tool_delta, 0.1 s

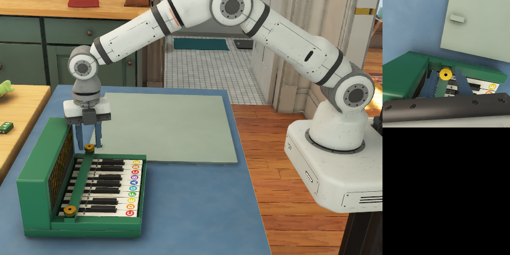R -237 611 1035, 0 100 -1, 94 0 33, 34. Camera 1571, 2 47 88, 100 -5 0

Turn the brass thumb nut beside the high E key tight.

R500500500500500442500
